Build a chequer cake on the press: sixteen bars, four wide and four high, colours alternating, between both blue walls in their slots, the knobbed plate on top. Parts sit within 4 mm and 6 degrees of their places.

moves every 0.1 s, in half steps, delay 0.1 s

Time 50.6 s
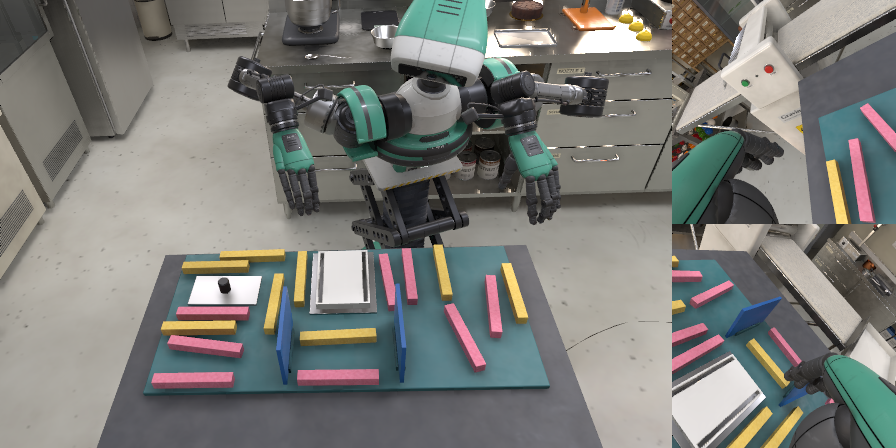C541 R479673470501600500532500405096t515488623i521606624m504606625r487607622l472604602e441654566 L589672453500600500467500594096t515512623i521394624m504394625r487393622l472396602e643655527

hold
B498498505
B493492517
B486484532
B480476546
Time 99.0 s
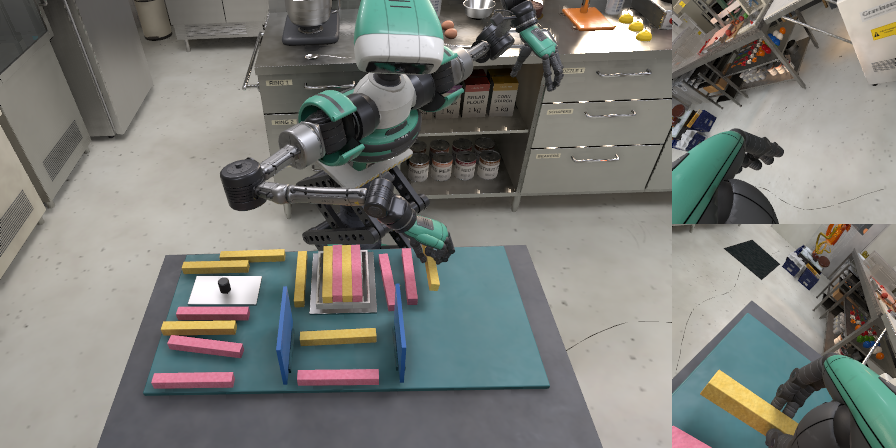C541 R549715456507600500600493498015t515533624i523563625m507563625r490542556l478542551e444680485 L632673583500600500434499575096t515512623i521394624m504394625r487393622l472396602e626678666

hold
hold
hold
R498516499498500499500
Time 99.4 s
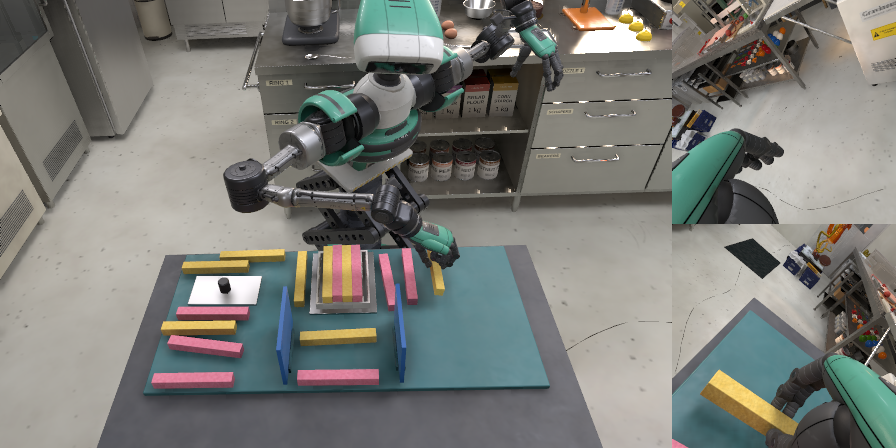C541 R551718456507600500600493498015t515533624i523563625m507563625r490542556l478542551e446680484 L632672583500600500434500575096t515512623i521394624m504394625r487393622l472396602e626678666

R496532499
R496534499
R498526499
R500514500
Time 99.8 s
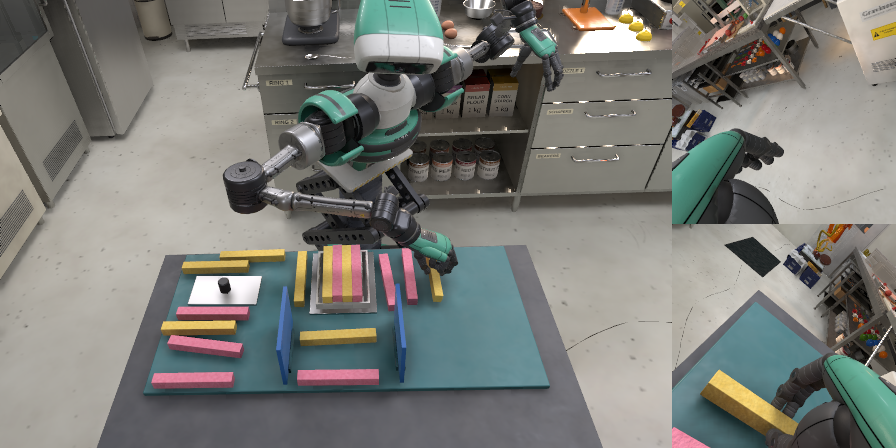C541 R550725456507600499600493498015t515533624i523563625m507563625r490542556l478542551e445681485 L632672583500600500434500575096t515512623i521394624m504394625r487393622l472396602e626678666

hold
hold
R502500501t500507498i500496499r500501500
Rt500502500i500499500m500499500
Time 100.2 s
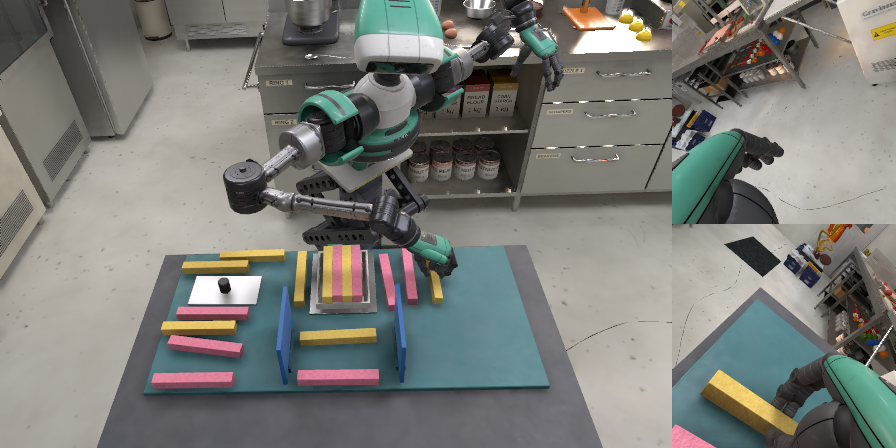C541 R550726456507600499600493498015t515533624i523563625m507563625r490542556l478542551e445681485 L632672583500600500434500575096t515512623i521394624m504394625r487393622l472396602e626678666

Rt500499500i500501500m500501500r500499500
Rt500499500i500502500m500502500r500499500
R503498499499500508500t500499500i500502500m500503500
R505496498500502517500t500498500i500503500m500503500
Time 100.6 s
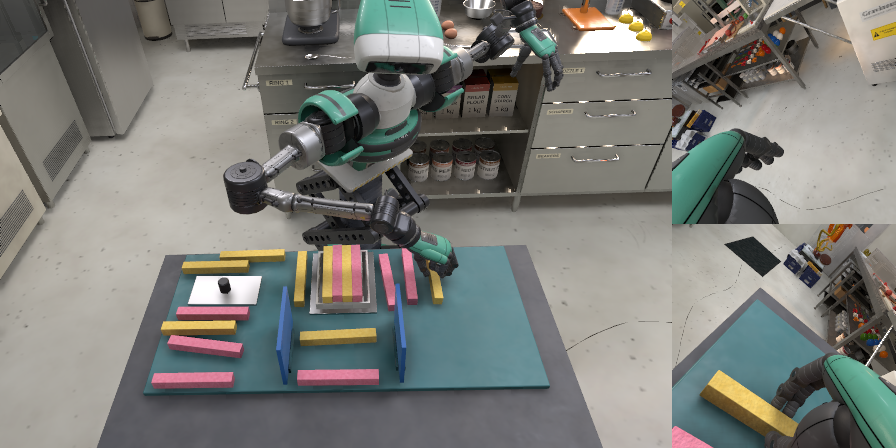C541 R550726456505600499600495497020t515530624i524565625m507565625r490542556l478542551e446681484 L632672583500600500434500575096t515512623i521394624m504394625r487393622l472396602e626678666

R507494498501502522500t500493500i500506500m500505500r500500501l500499501e533482478
R505494498500500523500t500488500i500511500m500510500r500499504
R502494494501500528500t500484500i500516500m500515500l500499504
R499494491502500530500t500487500i500512500r500499507l501499503
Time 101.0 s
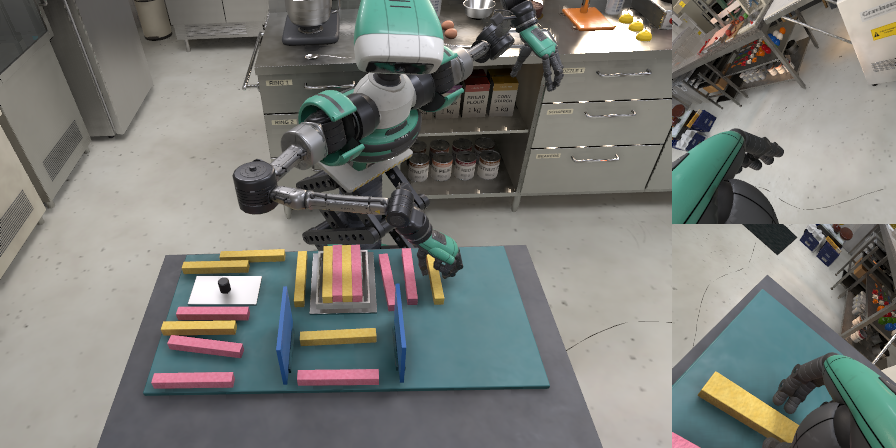C541 R551725455487599500599513497041t515520625i524576625m507575625r490541559l478540552e454677479 L632672583500600500434500575096t515512623i521394624m504394625r487393622l472396602e626678666

R494494492500500532500l501499506
R487496495498500529500r500500504
R471498498500500519500r500500502l500499504
R455498501t500499500r500500502l500500502
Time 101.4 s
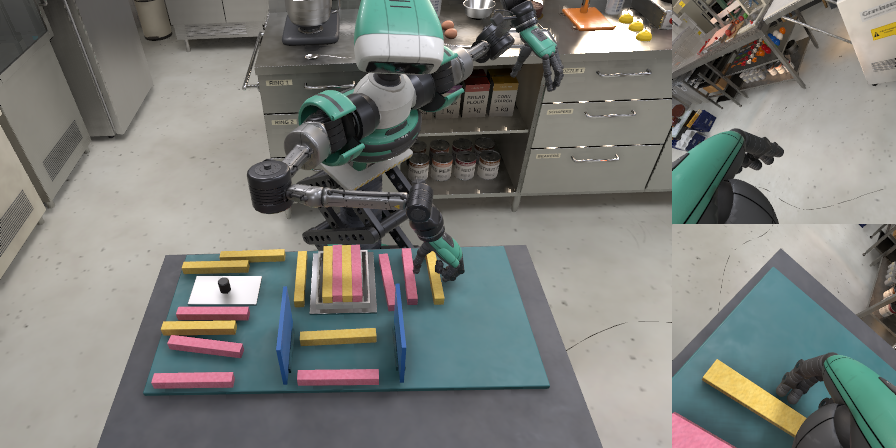C541 R547724454468595501595532497056t515512625i524582625m507582625r490540564l479539558e460674476 L632673583499600500434499575096t515512623i521394624m504394625r487393622l472396602e626678666

R449498501
R455500501501500498500
R474502502499500489500
R495504502499500478500
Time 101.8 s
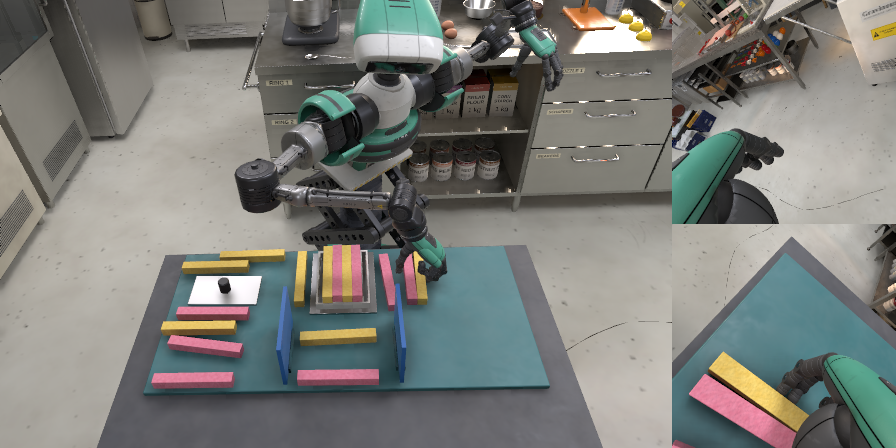C541 R538724454469595501595531497056t515511625i524583625m507582625r490540566l478539559e453676479 L631672583500600500434500575096t515512623i521394624m504394625r487393622l472396602e626678666

R500508506500500470500m499500500
R495508509501500466500
R493508508500500468500
R494506506499500472500
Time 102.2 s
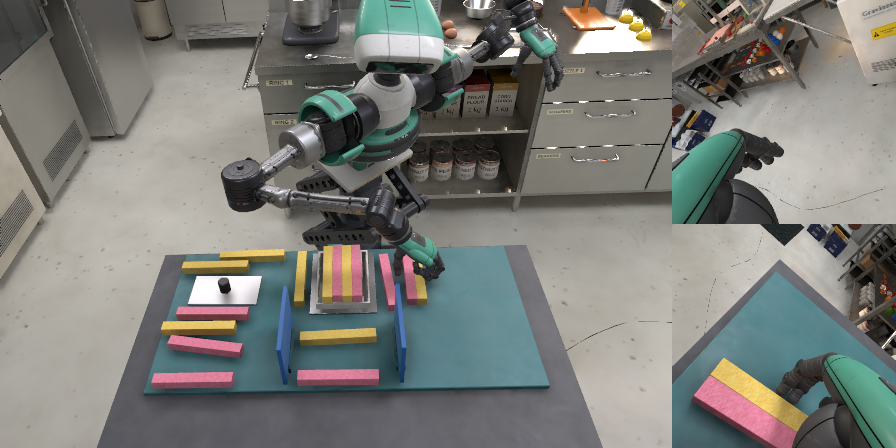C541 R538726456493600500600507497056t515511625i524583625m506583625r490540566l478539559e442681487 L632672583499600500434499575096t515512623i521394624m504394625r487393622l472396602e626678666

R497502503500500483500
R499500502
hold
hold
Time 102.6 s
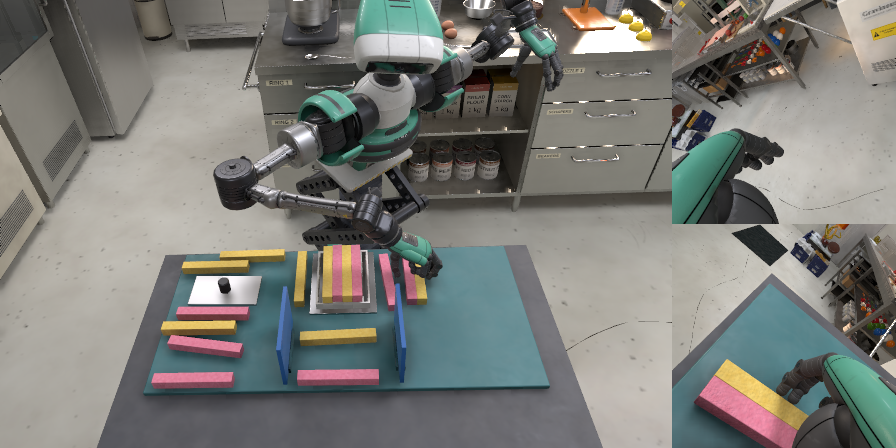C541 R538726456501600500600499497056t515511625i524583625m506583625r490540566l478539559e439682490 L632673583499600500434499575096t515512623i521394624m504394625r487393622l472396602e626678666

hold
hold
R500500500
R499502502
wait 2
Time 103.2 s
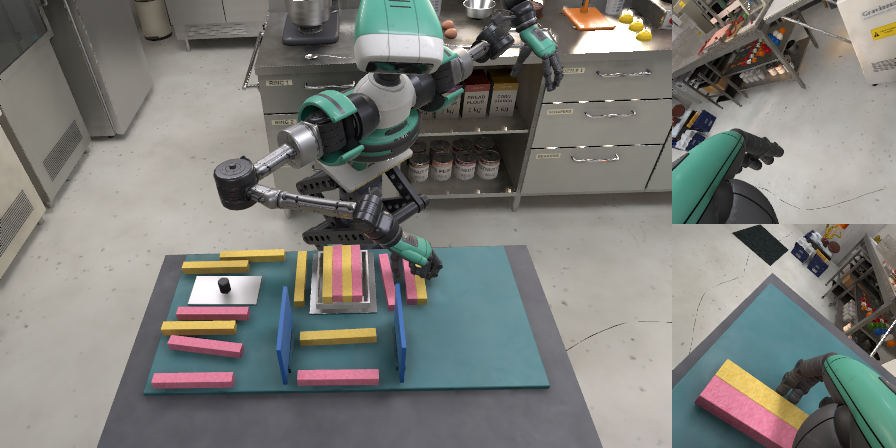C541 R538726457500600500600500497056t515511625i524583625m506583625r490540566l478539559e438682490 L632672583500600500434500575096t515512623i521394624m504394625r487393622l472396602e626678666

hold
R500478500t500505500i500494500m500495500
R499458497t500510500i500489500m500489500
R492454487500508500500t500504500i500498500m500499500
R483460475500518500500i500499500m500499500
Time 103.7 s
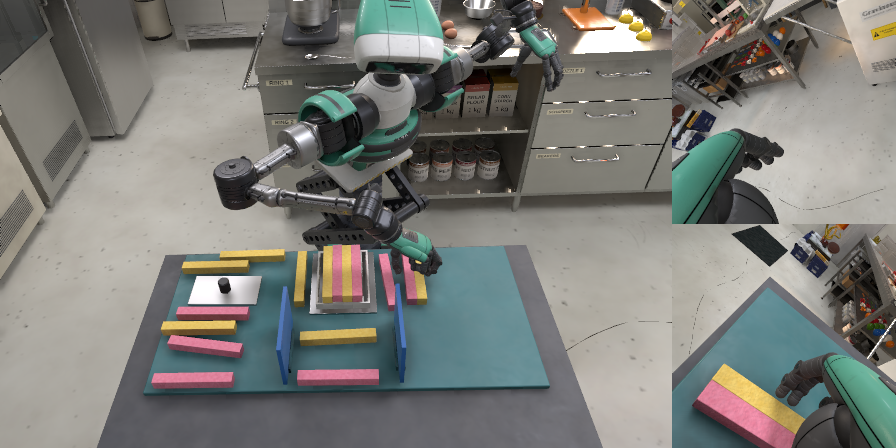C541 R538721456500600500600499496043t515517625i524575625m506576625r490540566l478539559e439682490 L632672583500600500434500575096t515512623i521394624m504394625r487393622l472396602e626678666

R473452461500528500500t500503500i500497500m500497500
R466444450500534500500t500502500i500498500m500497500
R462438445500538500500t501507499i500496500m500496500r500500498l501500499
R463438443499538502500t500503500i500498500m500498500r500500501l501500500
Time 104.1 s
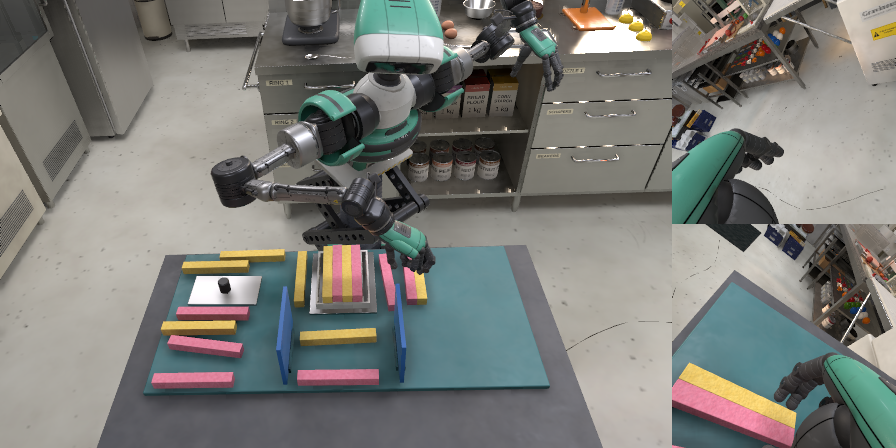C541 R532710447501600500597499474040t515519625i524574625m506574625r490540566l478539559e437681491 L632672583500600500434500575096t515512623i521394624m504394625r487393622l472396602e626678666

R464440445499538502500t500503500i500498500r500500501
R464444445500538500500t500500501r500500501l500500501
R462460445500538500500t500503500i500499500m500498500
R462480445499538502500t500499500m500499500
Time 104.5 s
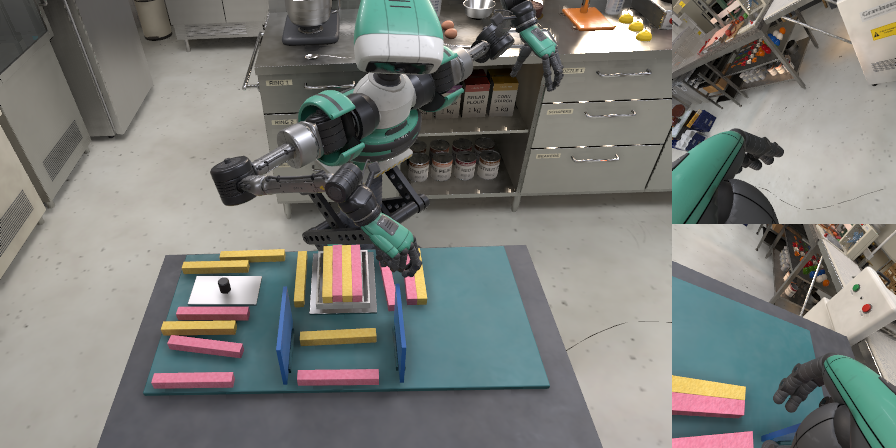C541 R525699436501600500587500451035t515522625i524572625m506572625r490540566l479539559e438680491 L632672583499600500434500575096t515512623i521394624m504394625r487393622l472396602e626678666

R464494445499538502500
R464500443497538501500
R464508443498538499500
R464516445498538499500
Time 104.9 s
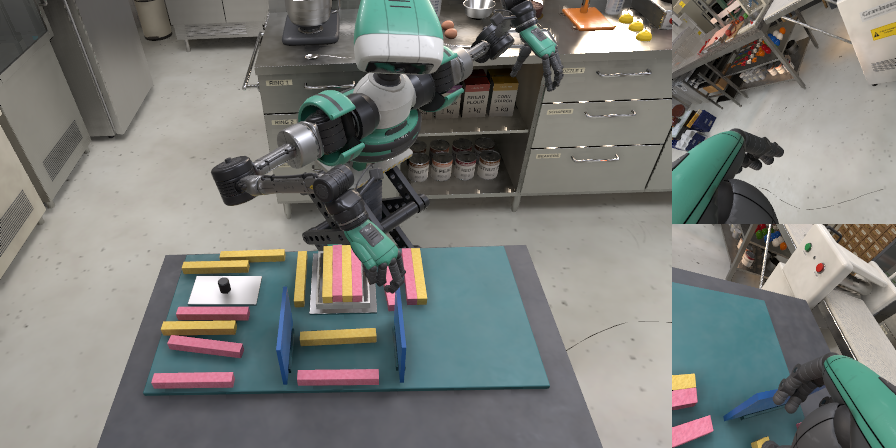C541 R516697422500600500567500426035t515521625i524571625m506571625r490540566l479539560e439680490 L632672583500600500434500575096t515512623i521394624m504394625r487393622l472396602e626678666

R462526445499538502500
R462534445499538502500
R464536445500538500500
R464538445498538499500
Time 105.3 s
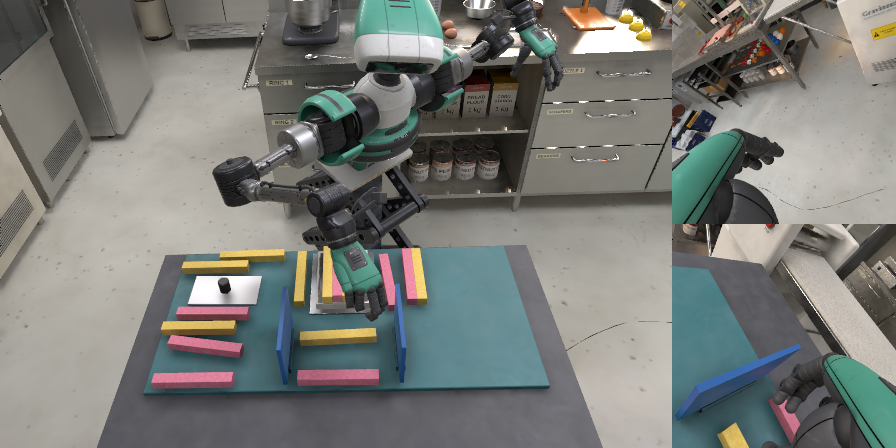C541 R507703410500600500543500410035t515521625i524571625m506571625r490540566l479539560e440680489 L632672583500600500434500575096t515512623i521394624m504394625r487393622l472396602e626678666

R464536445497538501500
R464536445499538502500
R464540445500536500500
R465542448498534499500e517492487 Le500502500
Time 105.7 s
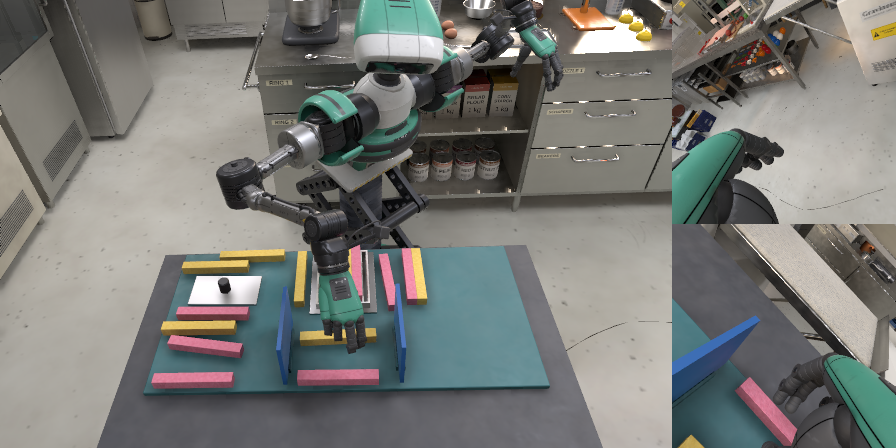C541 R499711398500600501516501401035t515521625i524571625m506571625r490540566l479539560e443680486 L632672583500600500434500575096t515512623i521394624m504394625r487393622l472396602e626678666

R474542459497528501500
R483534471497520501500i500501500
R492524487500510500500
R498506495
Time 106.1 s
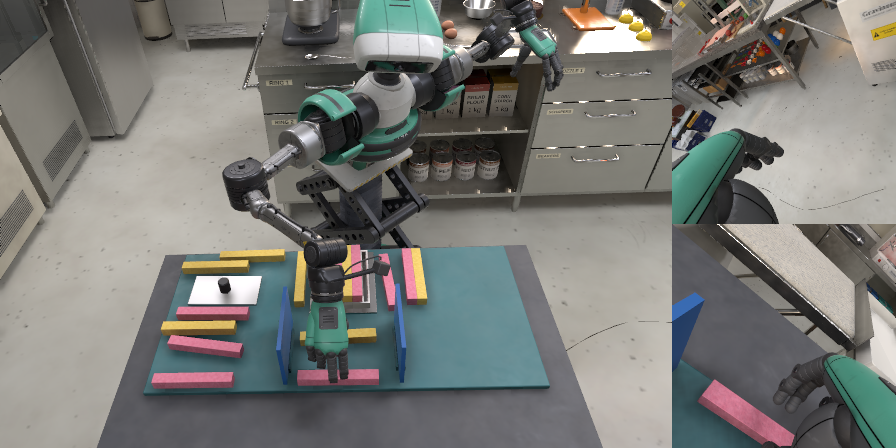C541 R494719390500600500497500400035t515521625i524572625m506571625r490540566l479539560e446679484 L632673583499600500434500575096t515512623i521394624m504394625r487393622l472396602e626678666

R500500500
hold
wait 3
R502500501
hold
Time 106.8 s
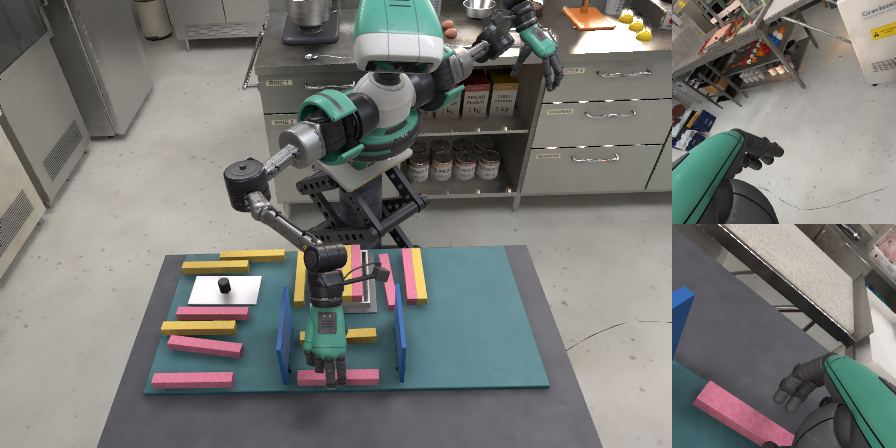C541 R494720390500600500497500400035t515521625i524572625m506571625r490540566l479539560e446679484 L632672583499600500434499575096t515512623i521394624m504394625r487393622l472396602e626678666

hold
R500498500
hold
R499508502
R497528501
R497536501
R499530502
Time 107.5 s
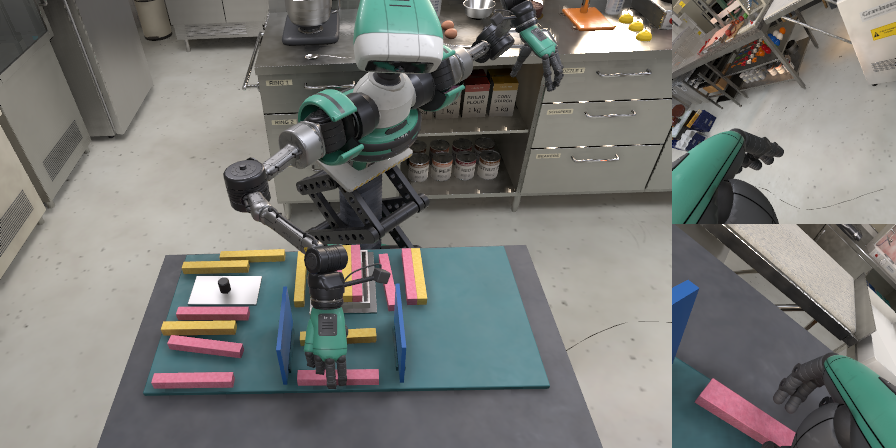C541 R494723390500600500497500400035t515521625i524572625m506571625r490540566l479539560e445680484 L632672583499600500434500575096t515512623i521394624m504394625r487393622l472396602e626678666

R499518502
hold
hold
hold
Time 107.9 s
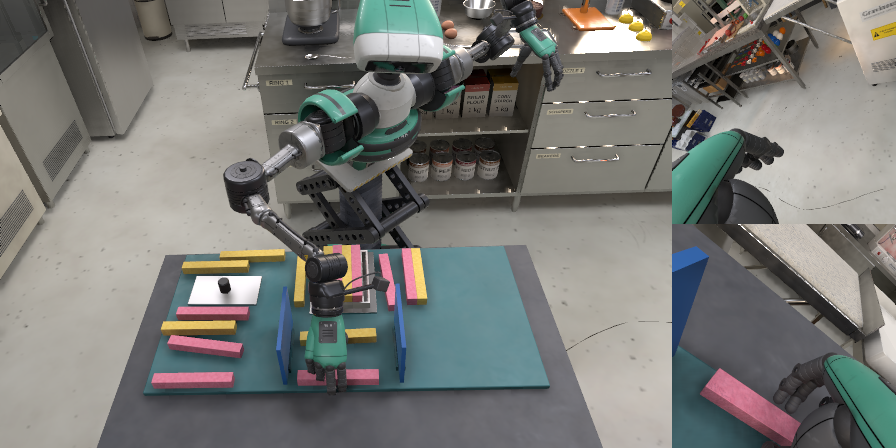C541 R494727390500600500497500400035t515521625i524572625m506571625r490540566l479539560e445680485 L632672583500600500434500575096t515512623i521394624m504394625r487393622l472396602e626678666

R500500500t500506500i500496500m500496500
R500502500
Ri500496500m500496500
Rt500505500i500496500m500495500
Rt500505500i500496500
